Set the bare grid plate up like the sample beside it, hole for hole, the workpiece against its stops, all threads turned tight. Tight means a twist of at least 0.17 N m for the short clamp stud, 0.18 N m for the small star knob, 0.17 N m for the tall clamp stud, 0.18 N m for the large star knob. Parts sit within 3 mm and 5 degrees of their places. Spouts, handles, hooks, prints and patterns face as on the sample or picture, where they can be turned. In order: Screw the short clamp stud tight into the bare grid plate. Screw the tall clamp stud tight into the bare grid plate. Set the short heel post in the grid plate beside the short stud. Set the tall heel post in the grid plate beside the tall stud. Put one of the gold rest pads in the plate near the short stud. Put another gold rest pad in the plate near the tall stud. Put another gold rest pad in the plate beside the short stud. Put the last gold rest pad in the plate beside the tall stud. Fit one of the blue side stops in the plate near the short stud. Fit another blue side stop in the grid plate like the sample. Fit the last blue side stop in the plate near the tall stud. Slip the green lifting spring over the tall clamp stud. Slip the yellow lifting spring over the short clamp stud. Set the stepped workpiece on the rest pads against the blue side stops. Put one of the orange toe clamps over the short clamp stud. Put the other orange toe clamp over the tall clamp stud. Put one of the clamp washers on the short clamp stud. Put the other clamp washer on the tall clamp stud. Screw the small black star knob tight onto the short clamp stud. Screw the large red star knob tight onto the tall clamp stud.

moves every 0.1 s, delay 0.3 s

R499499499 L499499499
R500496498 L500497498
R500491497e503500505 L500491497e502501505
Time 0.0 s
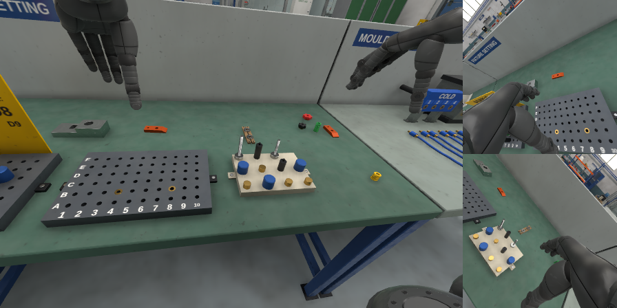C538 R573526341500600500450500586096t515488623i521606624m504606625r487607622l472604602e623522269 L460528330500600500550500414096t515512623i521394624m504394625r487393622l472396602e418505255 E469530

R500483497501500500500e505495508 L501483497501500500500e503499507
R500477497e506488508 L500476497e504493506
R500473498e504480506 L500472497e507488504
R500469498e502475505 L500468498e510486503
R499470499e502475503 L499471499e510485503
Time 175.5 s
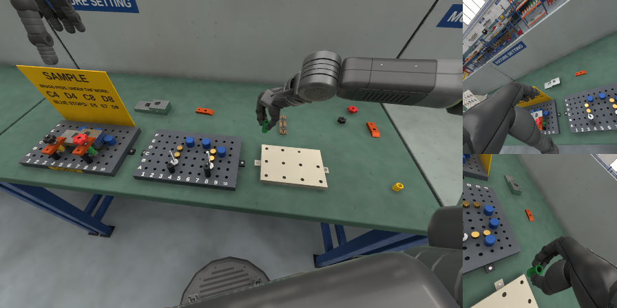C552 R523595357501600500451500587011t515531624i524556625m506558625r490543556l478542551e609538309 L436527332500600500521500402096t515512623i521394624m504394625r487393622l472396602e382517270 E488551

R445499477500485501500
R448501478500486500500
R455503481500487500500
R468506486500491500500e472501512
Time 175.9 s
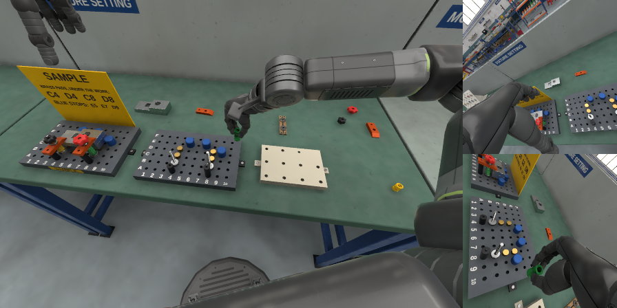C552 R501595349500600500434500575011t515531624i524556625m506558625r490543556l478542551e595535319 L436528332500600500521500402096t515512623i521394624m504394625r487393622l472396602e382517270 E488551

R482508491500494501500e485501506
R494506496e495500502
Re498503501
hold
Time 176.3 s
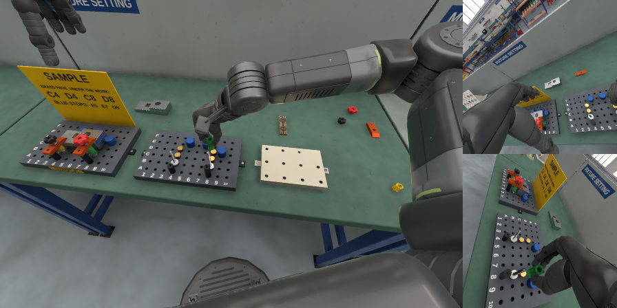C552 R483596341501600500422501563011t515531624i524556625m506558625r490543556l478542551e581535326 L436528332500600500521500402096t515512623i521394624m504394625r487393622l472396602e383517270 E488551

hold
hold
hold
hold
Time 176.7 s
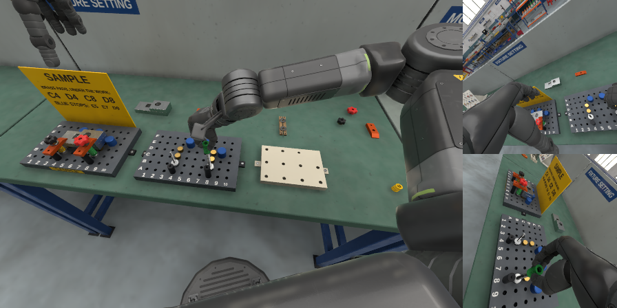C552 R481598341500600500421500561011t515531624i524556625m506558625r490543556l478542551e579536327 L436528332500600500521500402096t515512623i521394624m504394625r487393622l472396602e382517270 E488551

R502499499
R503499499
hold
hold
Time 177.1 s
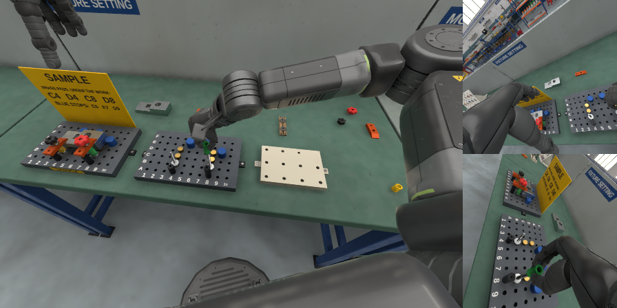C552 R481599341500600500421500561011t515531624i524556625m506558625r490543556l478542551e579536327 L436529332500600500521500402096t515512623i521394624m504394625r487393622l472396602e382518270 E488551

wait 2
R500500499
R499502499
R499503499
R500504499
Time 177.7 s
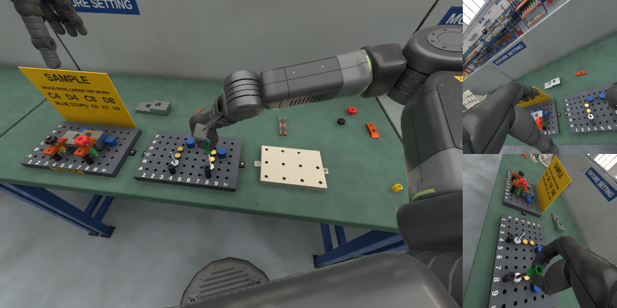C552 R482599341500600500421500561011t515531624i524556625m506558625r490543556l478542551e580537327 L436529332500600500521500402096t515512623i521394624m504394625r487393622l472396602e382518270 E488551

R501503499
R501504499
R501504499
R500505499t503510497
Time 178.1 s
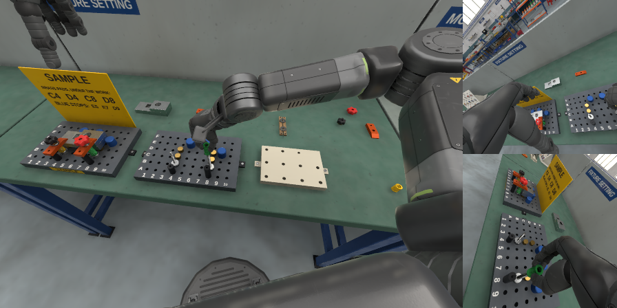C552 R481600341500600500421500561011t515531624i524556625m506558625r490543556l478542551e579537327 L436529332500600500521500402096t515512623i521394624m504394625r487393622l472396602e382518270 E488551

R500505499
R500505499
R501505499
R501505499
